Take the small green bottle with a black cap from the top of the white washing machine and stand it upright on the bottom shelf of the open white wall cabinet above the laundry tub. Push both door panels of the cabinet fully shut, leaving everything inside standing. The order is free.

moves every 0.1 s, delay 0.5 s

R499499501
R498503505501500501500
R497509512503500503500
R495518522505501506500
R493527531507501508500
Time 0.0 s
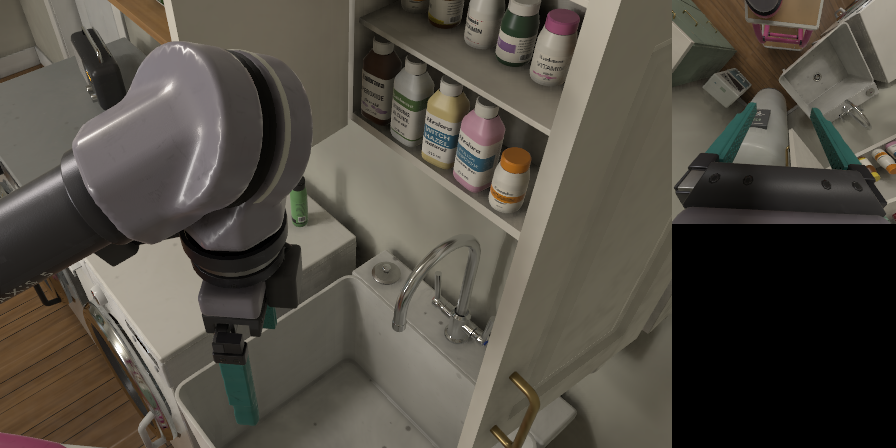C547 R482623322500600500509500600080e401608300

R492534539508501510500
R491537543510501511500
R491538545511502512500
R491537545511502512500
R491538545511502512500
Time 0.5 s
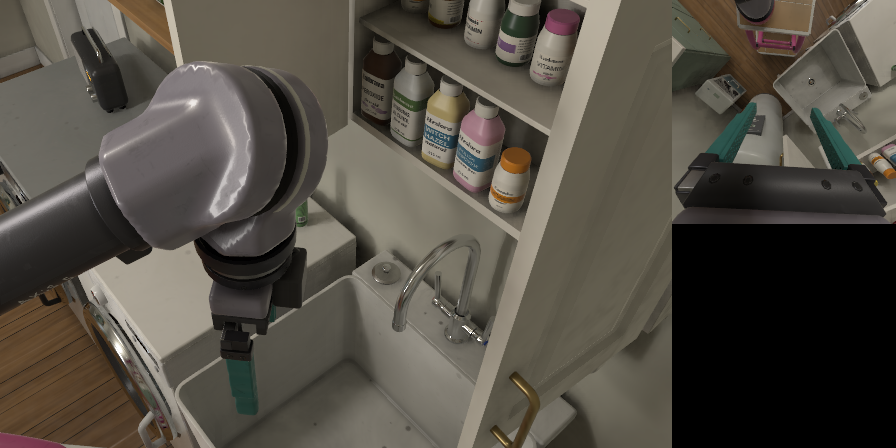C547 R481630330492599507510494599080e401608300

R491538544511502512500
R491537544510503512500
R493538544510504512500
R493537544509505512500
R493538544509506512500
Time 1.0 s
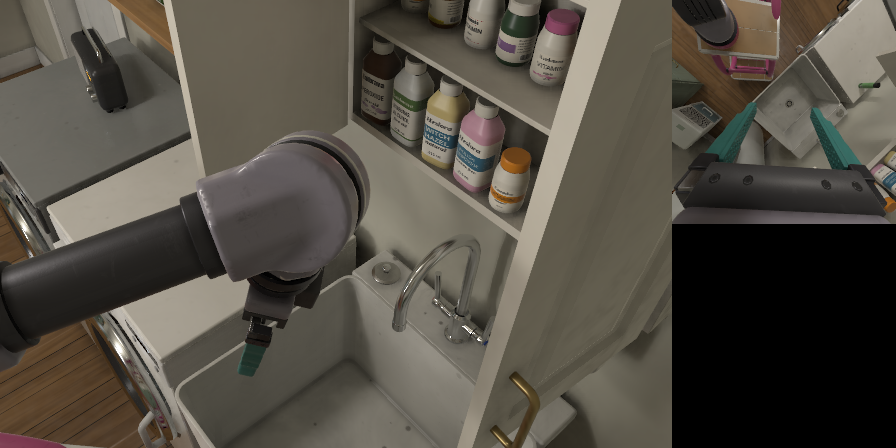C547 R476652354470592526517478596080e405608302

R493538544508507512500
R494538544508508512500
R494537544507509512500
R494537543506511512500
R495538543505512512500
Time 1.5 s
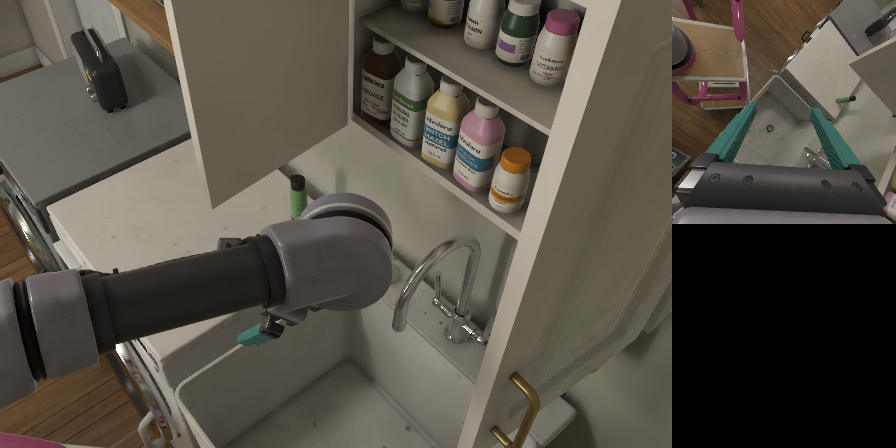C547 R473672377454578543530468590080e414610306

R496538543505513513500
R496538544504513513500
R496538543504514513500
R497538544504514512500
R498538544503514512500
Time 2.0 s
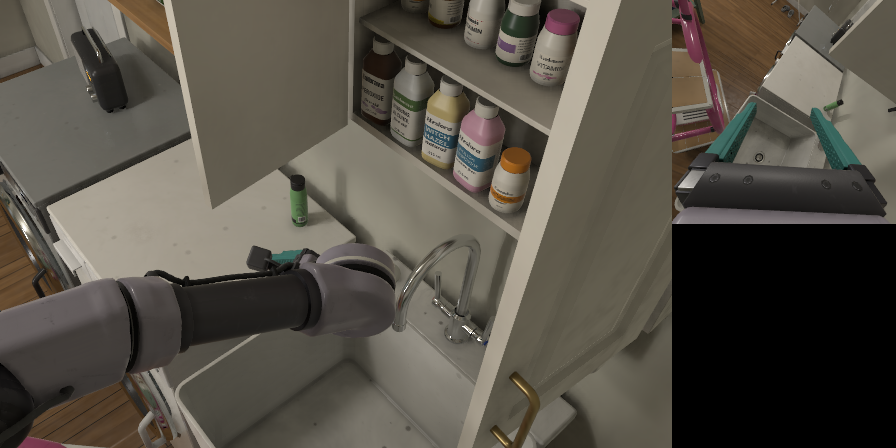C547 R470692399448561559553469579080e427613313

R498537545503514511500
R499536545503514509500e522520531
R500535546503513508500
R500535547503512507500
R501534547503512506500
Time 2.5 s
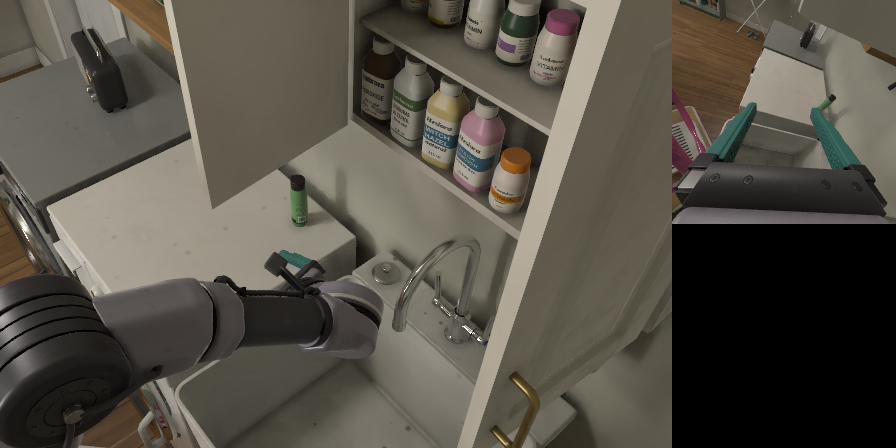C547 R469712422451545574576480562080e442620324

R501533548503512505500
R501533548503512504500
R502533548502512503500
R502531549502511503500
R502531550502511502500
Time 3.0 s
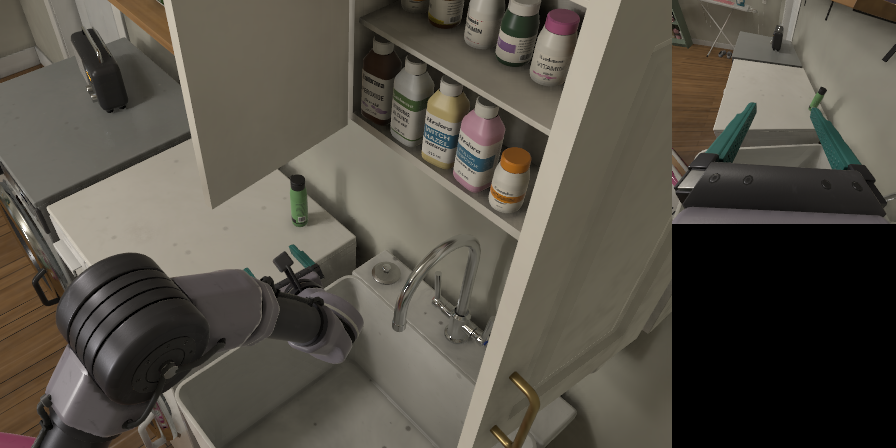C547 R469730446463535586590490543080e453632340

R503531549502511501500
R503530549502510501500
R504530549503510501500e494537538
R503530549503511501500
R502530549502511501500
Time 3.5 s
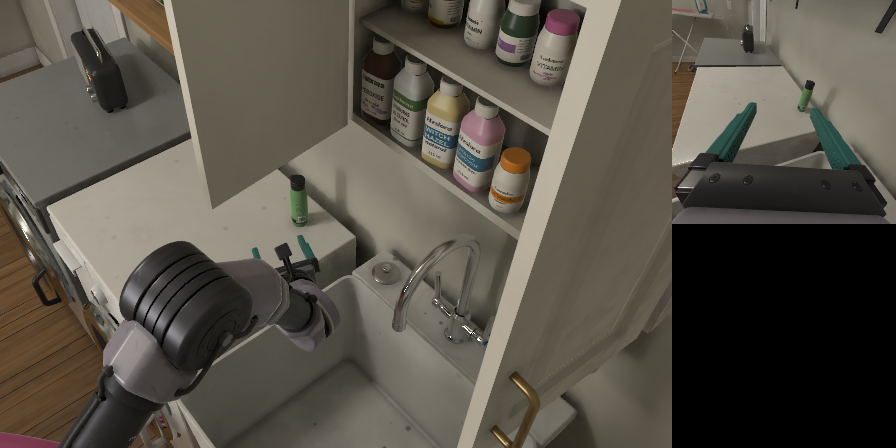C547 R470746468476531592596495527080e459648358

R503530548502511501500
R503528546502510501500
R503525542502509501500
R503520534502508500500
R501513523501506500500
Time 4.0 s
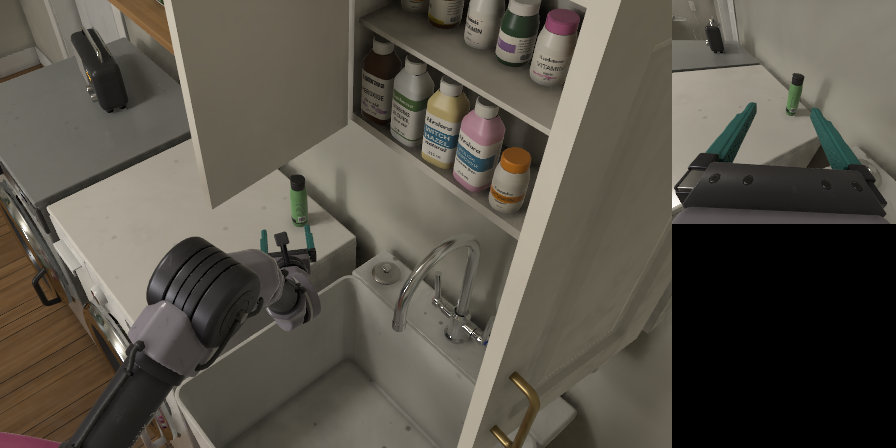C547 R472762494492527596600498509080e457668377

R500506513
R501500505501501499500
R500498501
hold
hold
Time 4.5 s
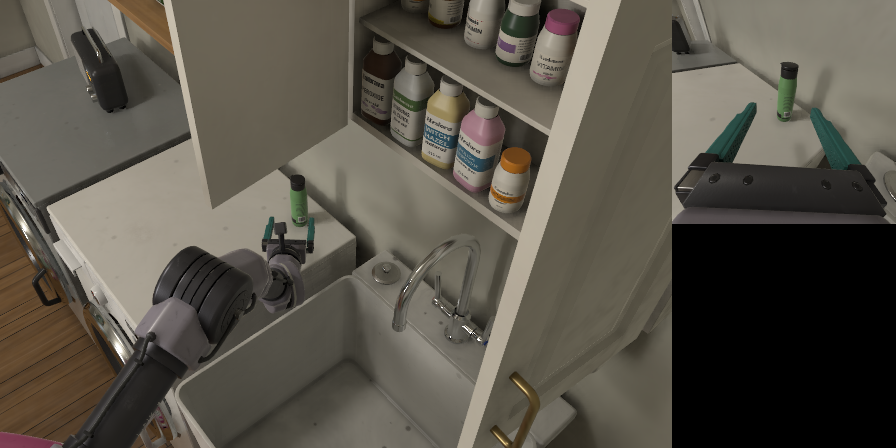C547 R473776513505525597600501494080e451686389

hold
R499498499
R499497498
hold
R499497499
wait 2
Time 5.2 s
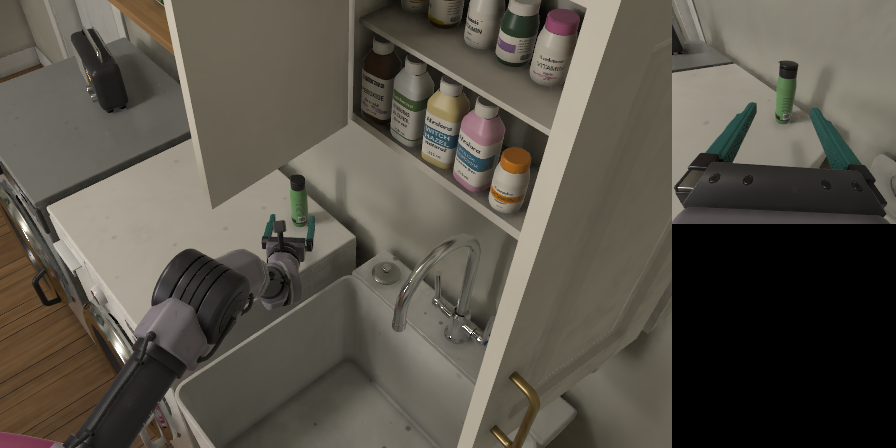C547 R473776514506525597600500494080e451688390

R500502507
R501506515
R501512525
R503514531
R503515535
R503513536
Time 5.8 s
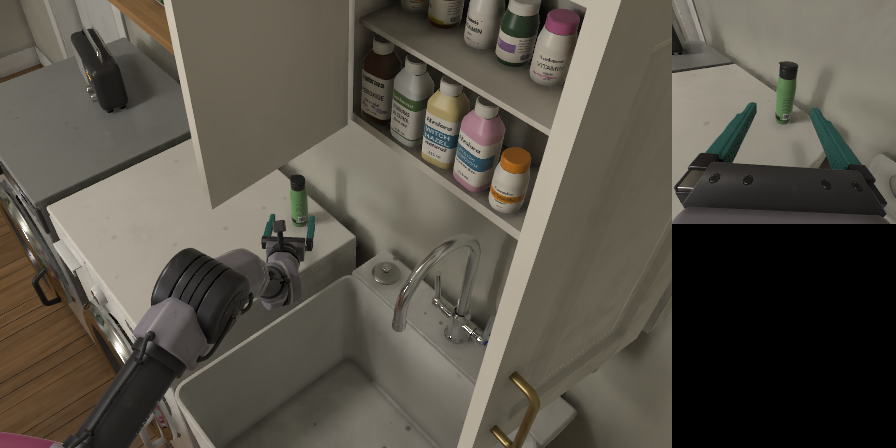C547 R473776515506524597600500494080e450688390

R501510534
R501508529
R501505522
R501503515
R500500508
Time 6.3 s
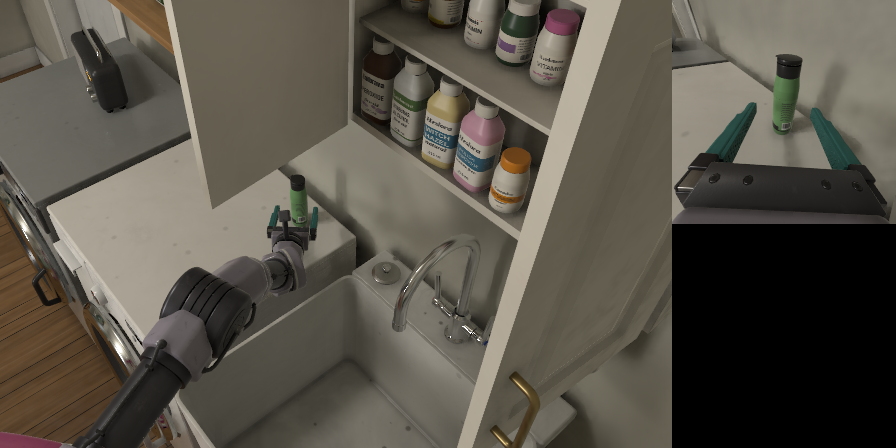C547 R475784533505525597600500494080e449709396

hold
hold
hold
R499498499500501500460
R499498499500501500460
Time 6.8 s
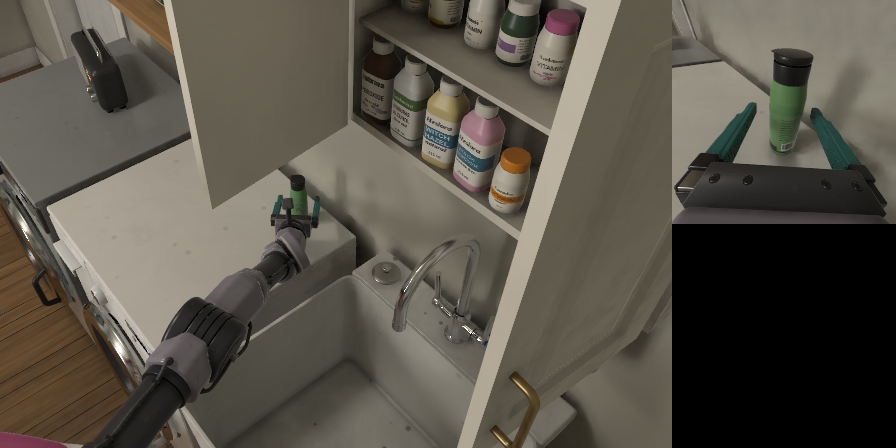C547 R475787542506525597600500494080e444728398

R499498499500500500460
hold
R500499499500500500460
R499498499500500500460
hold
hold
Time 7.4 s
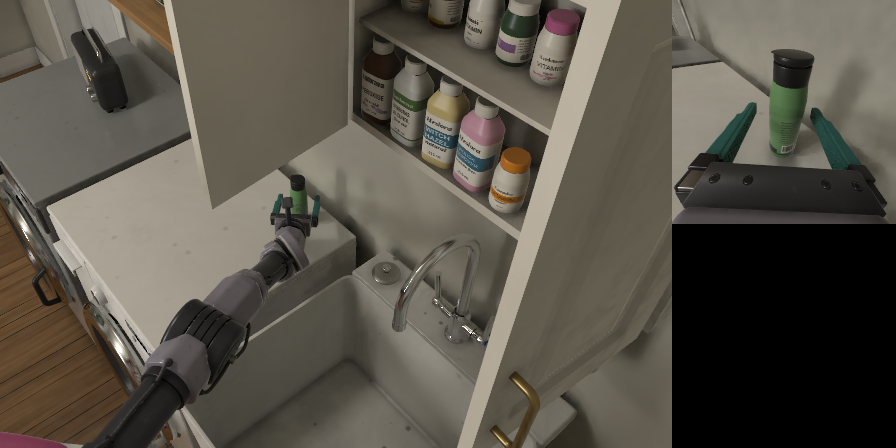C547 R475786542506525597600500493077e444728398

R500493499
R500484499
R500472498
R499463495
R499459487
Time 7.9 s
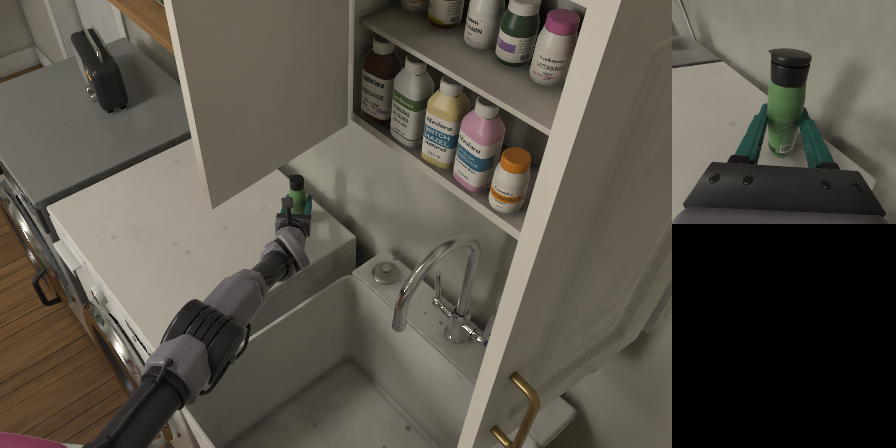C547 R475786542506525597600500494040e444728398

R500458476
R502462464e506430486
R503467455500501500500e504431482
R502471449e503436478
R503474446
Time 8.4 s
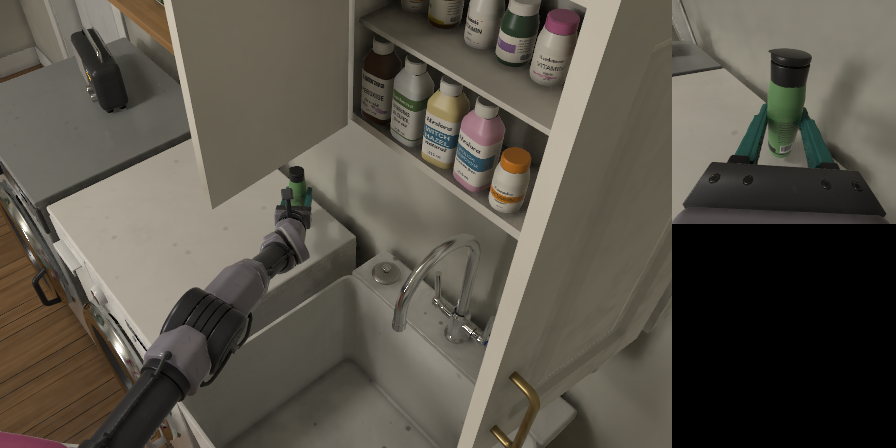C547 R476773540506524597600500493040e447711397

R503474446
R503474446500500500500
R503473447500501500500
R504472448500501500500
R506471448500502500500
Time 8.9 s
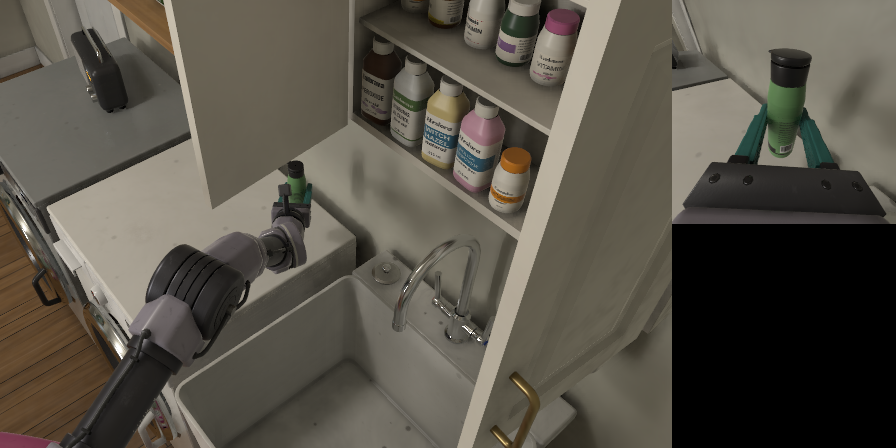C547 R478757518508524597600500492040e449677387

R507471448500502500500
R507470449500503500500
R509468450500504500500
R510467452500505500500
R513466452500506500500
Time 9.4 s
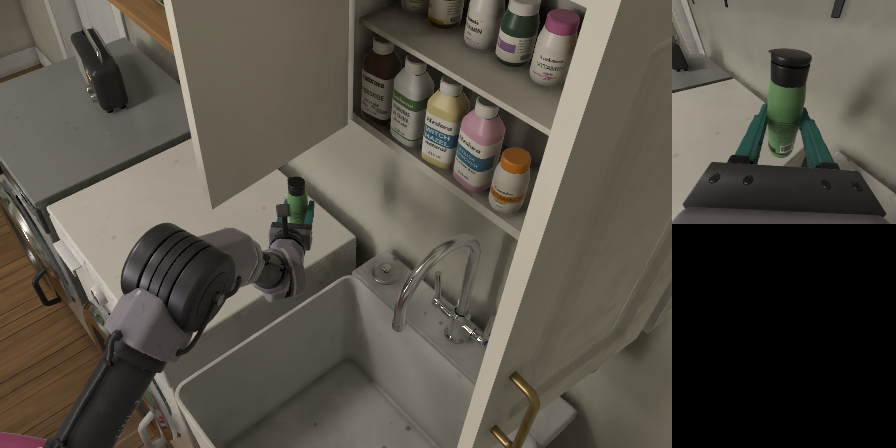C547 R480745493510524597600500490040e450654371

R513465454500506500500
R515464454500507500500
R516464455500508500500
R517463456500508500500
R518462457500509500500
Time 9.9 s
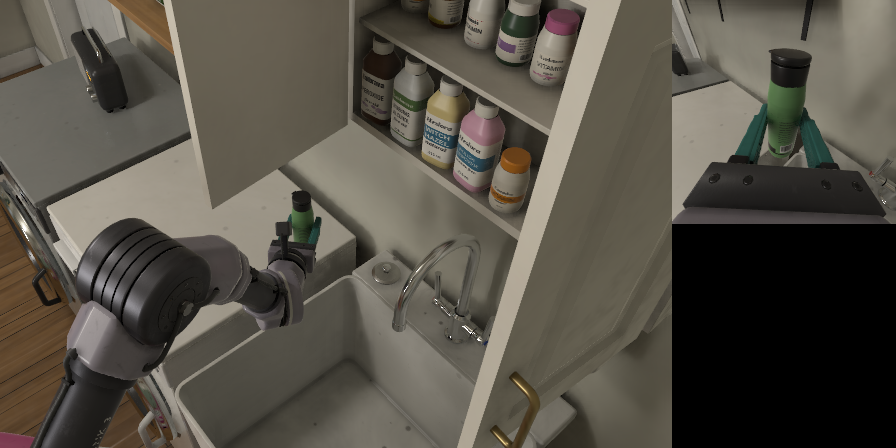C547 R485730467517524596598500483040e445635353

R519461458500510500500
R520460458500511500500
R520461459500510500500
R521461459500510500500
R523462459500511500500
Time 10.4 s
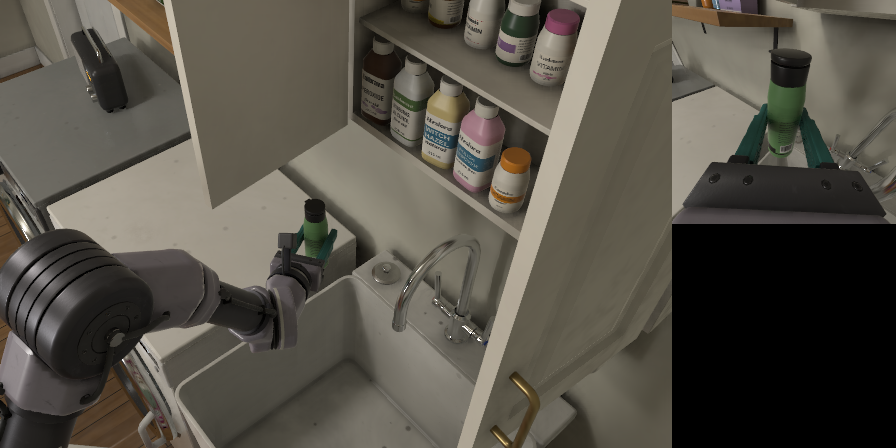C547 R493712444529524592595500470040e434620334

R525462460500511500500
R529463462500511500500
R534465463500512500500
R537467465500512500500
R540469467500512500500
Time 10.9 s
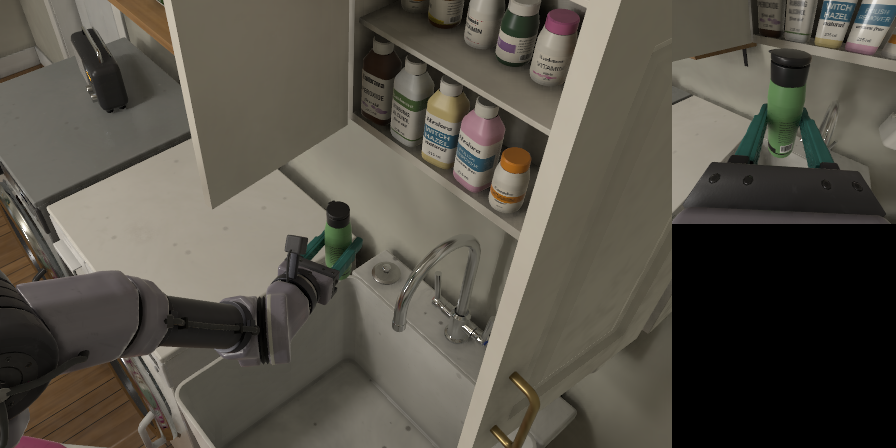C547 R504692422546524585588500453040e420612317

R543471469500512500500
R547474472500513499500
R550476475500513499500
R553480478500512500500
R554482481500512500500
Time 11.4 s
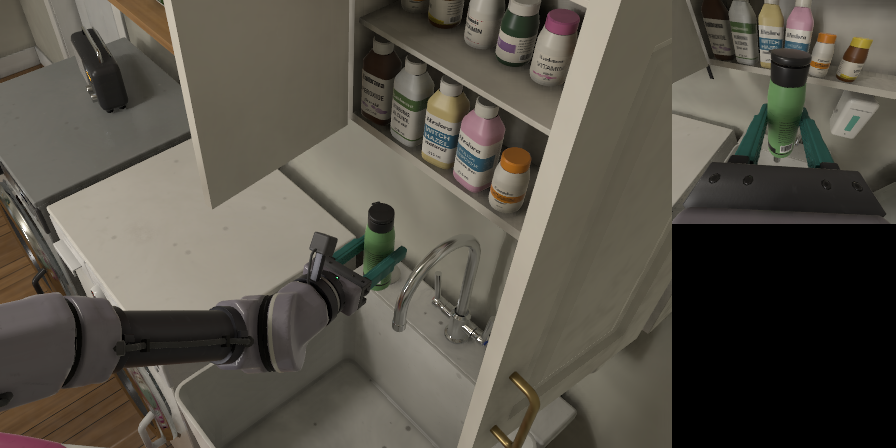C547 R524673401564525573575501434040e412609308

R553485484500511500500
R549488488500510499500
R541491491500508499500
R528494495500505499500
R516495497500503500500
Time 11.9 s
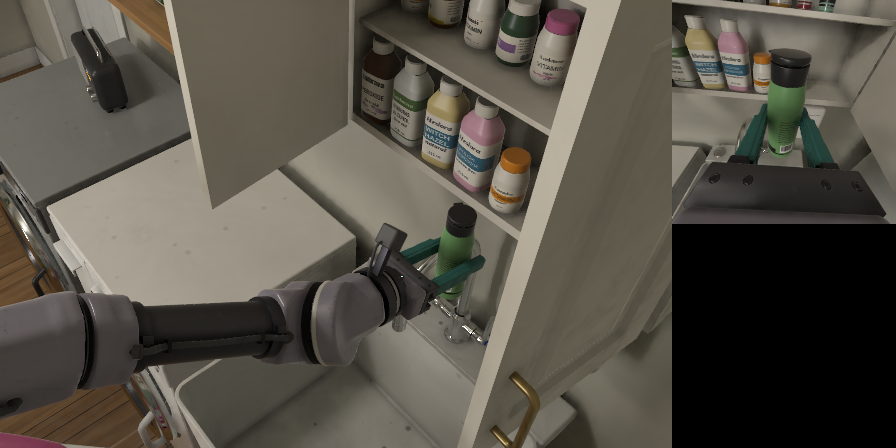C547 R550662388578525558559501420040e420611311

R506497499500502500500
hold
hold
hold
hold
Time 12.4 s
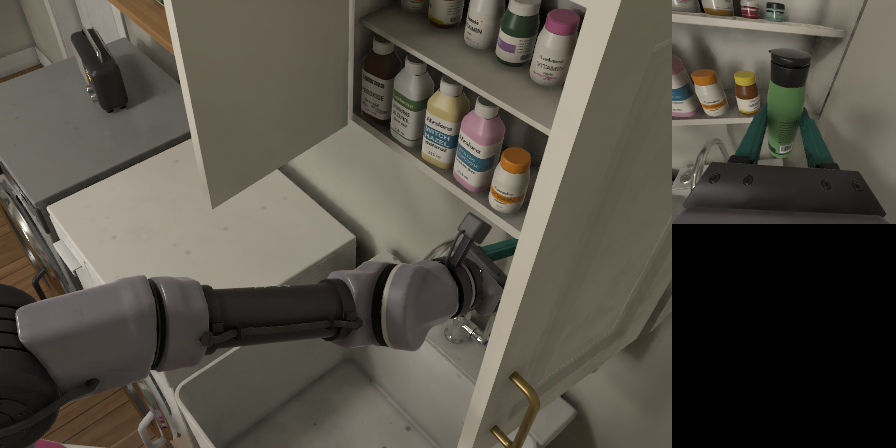C547 R569659384584525548549500413040e430614316

hold
R498499501
hold
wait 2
R507500504
R517502509
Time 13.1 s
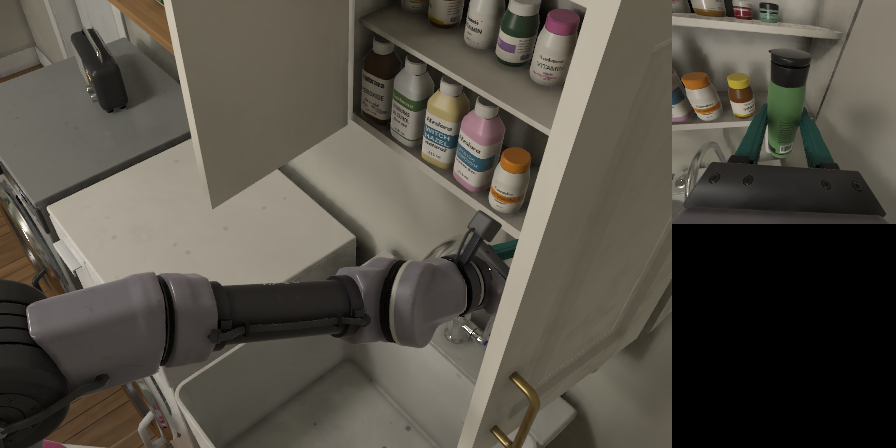C547 R569658384585525547549500413040e430614317

R527504514
R531504516
R532503517
R530501517
R527499516
R526499515
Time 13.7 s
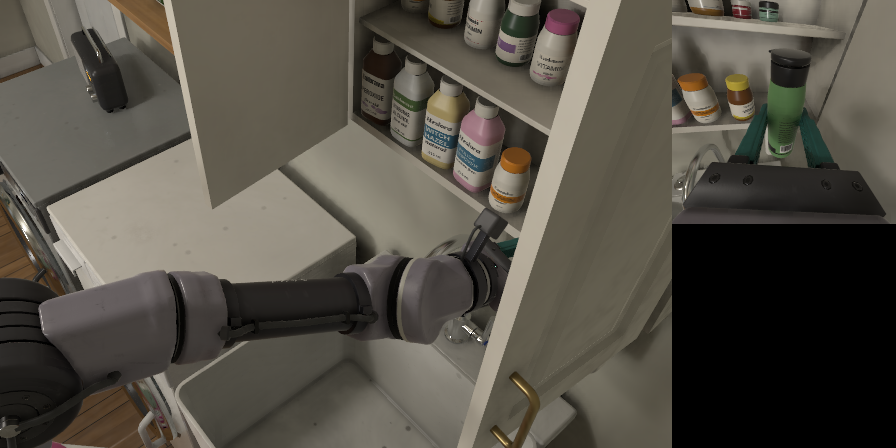C547 R574659387585525547549500413040e436617320

R526498515
R525499514
R518502511
R510506506
R503507503
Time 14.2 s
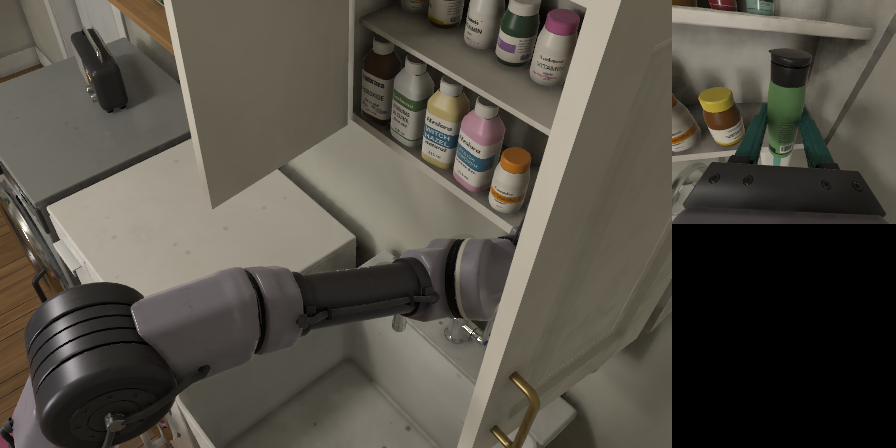C547 R592661396585525547549500413040e452626324

R500507501
hold
hold
R499498500500500500500
hold
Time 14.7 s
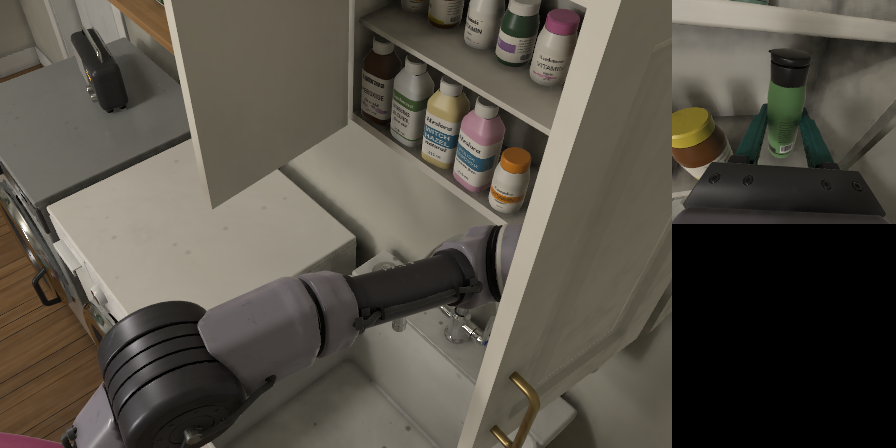C547 R600664401585525547549500413040e462632326

hold
hold
R498499500500500500525
hold
hold
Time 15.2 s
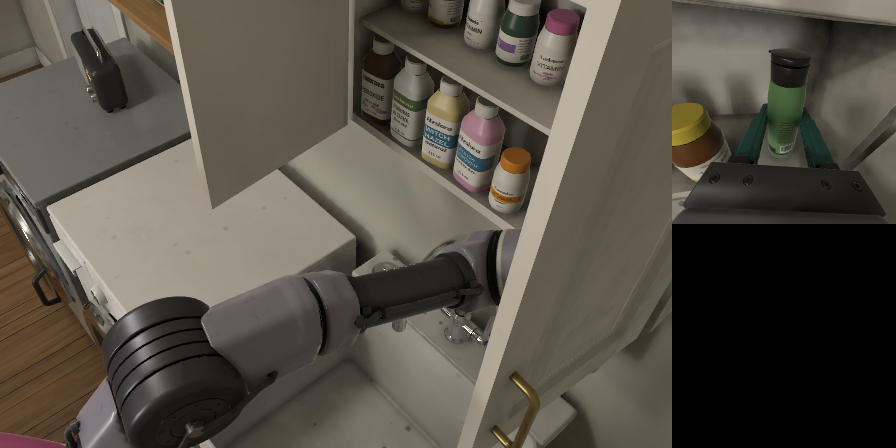C547 R601664401585524547549500413040e462633326

hold
R498498499
R493498496
R486497493
R477494489
R471491485
R467489482
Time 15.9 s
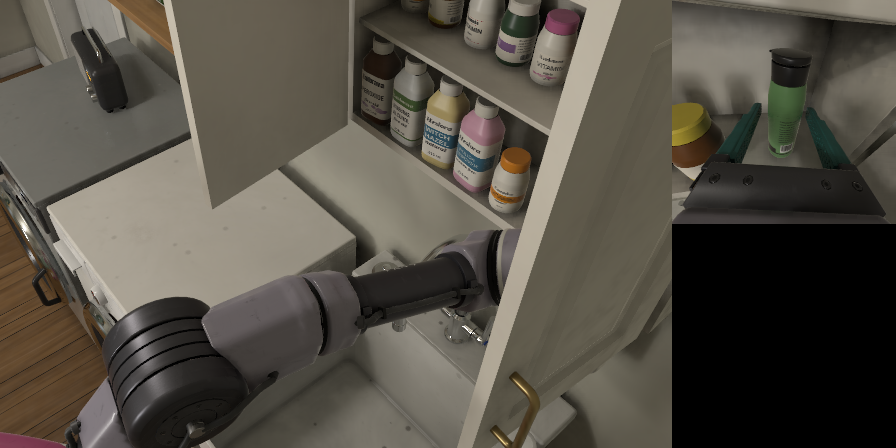C547 R600665401585524547549500413065e462633326

R465489483500499500500
R461487484500498499500
R456485484501497498500
R452483486501496498500
R452483486501495498500
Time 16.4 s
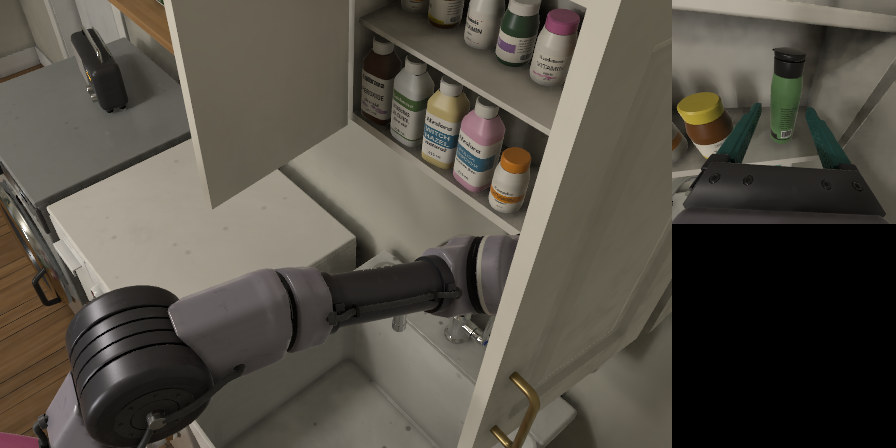C547 R589662394585524547549500413065e449624324

R456485487502495497500
R461487490502495497500
R470490493
R479493495500498499500
R488496498500498500500
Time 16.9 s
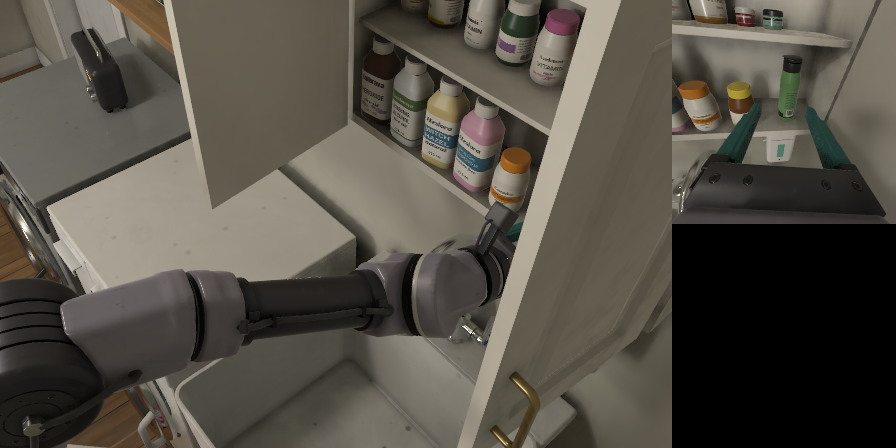C547 R570655387583521552553500415065e429614315

hold
hold
hold
hold
hold
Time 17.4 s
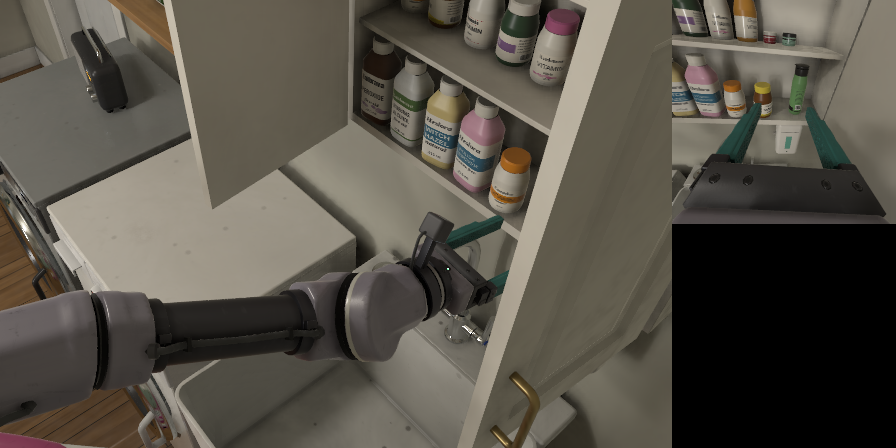C547 R554650383580517557558500419065e418610309

hold
R499499501
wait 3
R494497493500499499460
R488493485501499499460
R480487473501498499460
R474484465501496499500
R469482458501495498500
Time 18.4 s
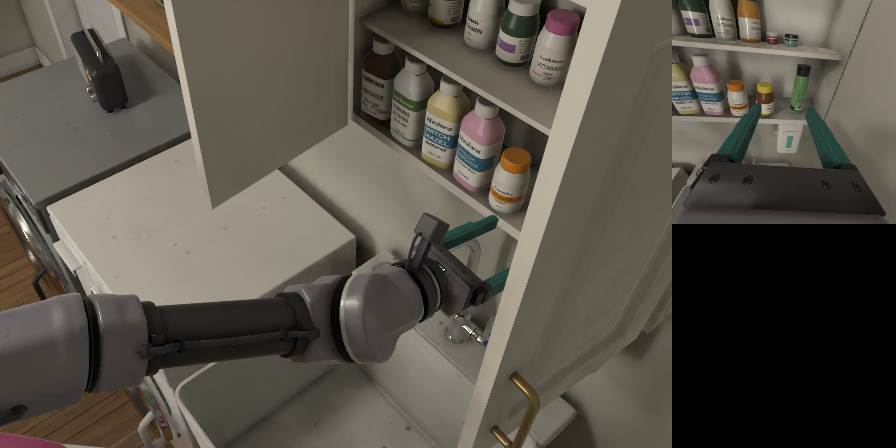C547 R554650383580517558559500419065e418610308

R468482456502495498460
R467482455502495499475
R468482455501495499500
R467481454501495498500
R468481454501495498500
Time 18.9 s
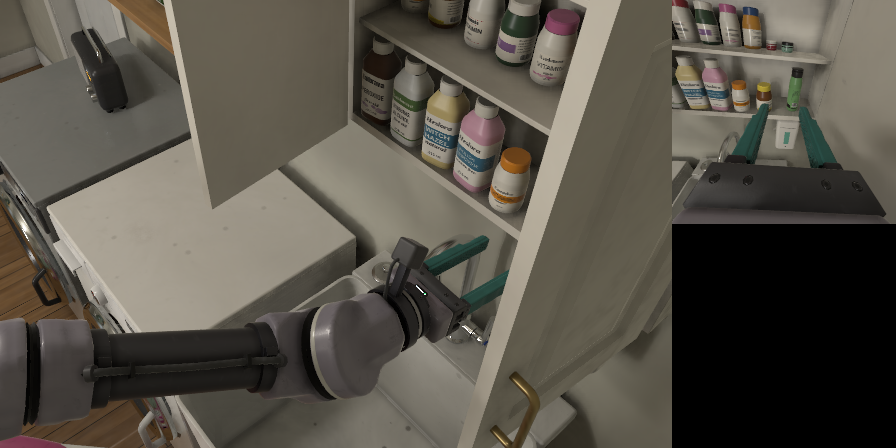C547 R544644368577514562563500422025e405608301

R469481454501495499500
R475482453501494499500
R489485452500494500500
R505489452498494501500
R520494457497493503500
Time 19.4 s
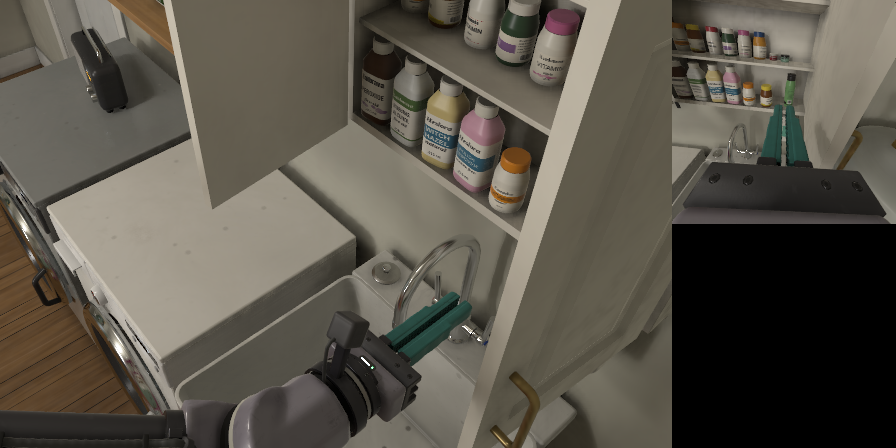C547 R526634342572510569569500428000e386609293

R531497464497493503500
R538500481497494502500
R540499499498495501500
R537499517499496501500
R529499528499497500500
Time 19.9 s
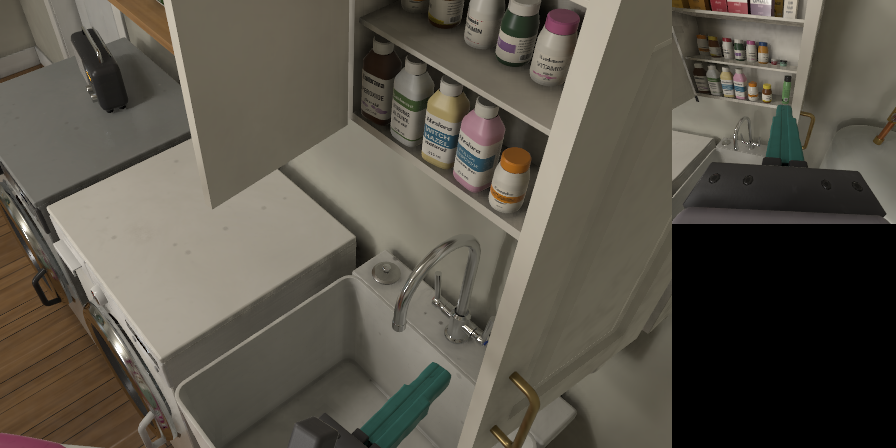C547 R526629318563513576577500436000e389609292

R511498538
R496498542
R483497544
R480499543500501500500
R478499545500502500500
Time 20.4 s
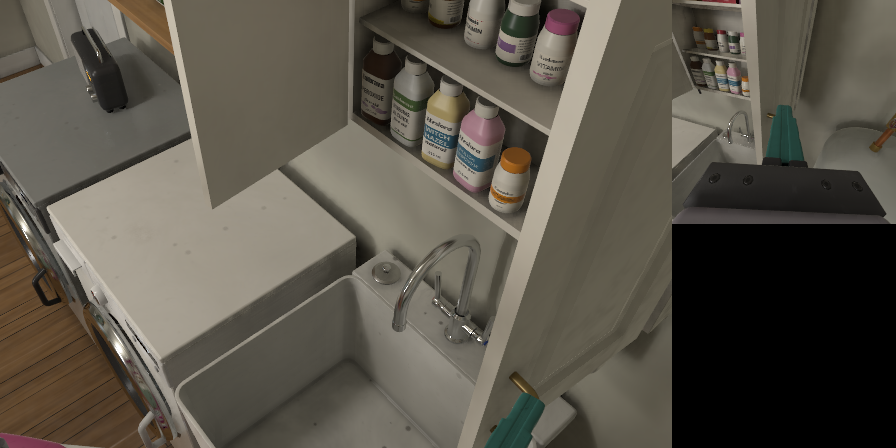C547 R544629322557517580582500442000e414609297

R480499544500503500500
R482499545
R486499546499502500500
R489500547499502501500
R492498548500502501500
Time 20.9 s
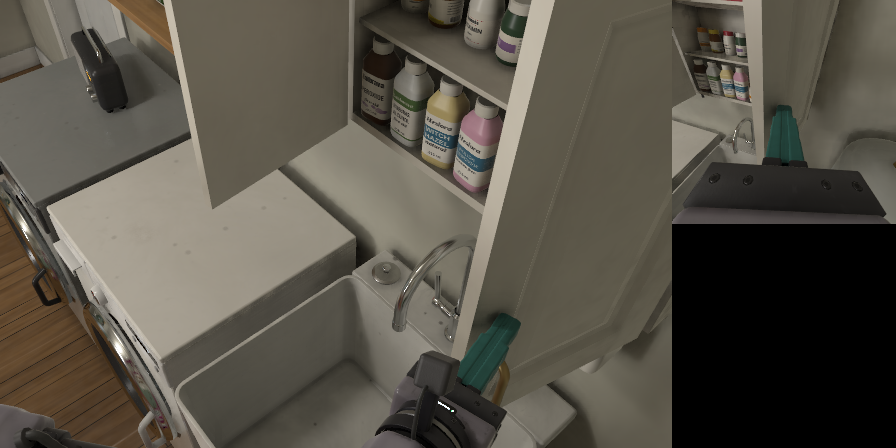C547 R537629342558517580581500441000e404608297

R497499548500502500500
R500499548500503500500
R503499547500503500500
R506499546
R510500544499502500500
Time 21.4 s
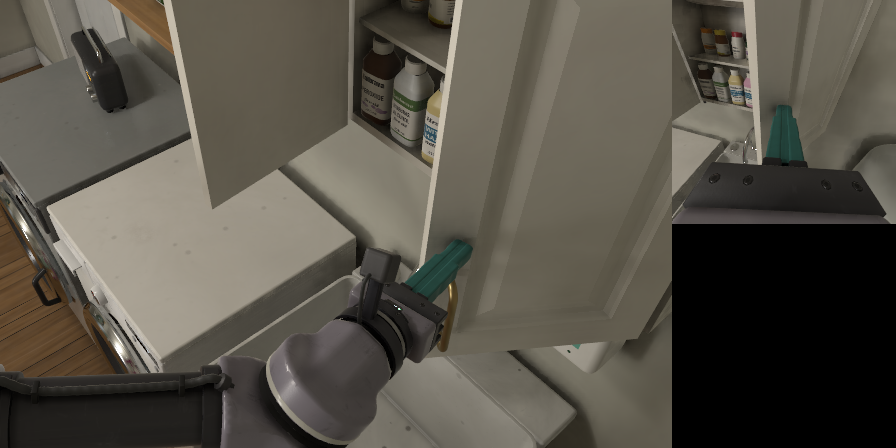C547 R531629368561517577578500438000e398608296

R511499542
R512499538500502500500
R514499533500502500500
R514499529500502500500
R514498526
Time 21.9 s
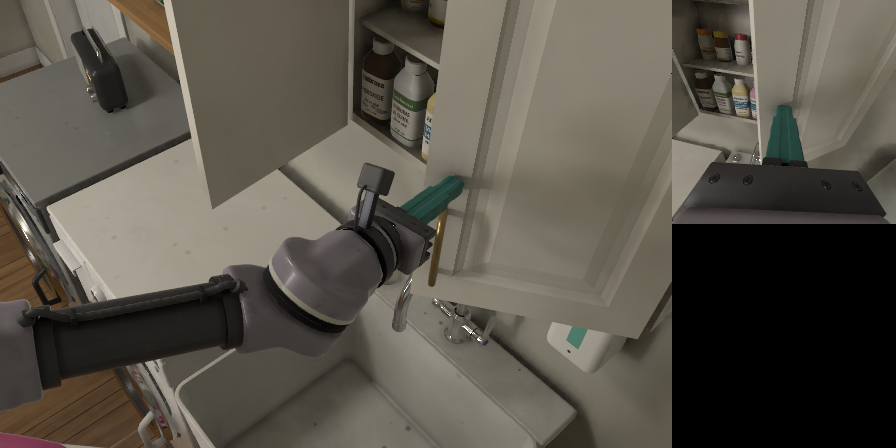C547 R534629392564518574576500435000e405608302

R514498523500501499500
R513498521500502499500
R512499519
R512499517500501500500
R513499515
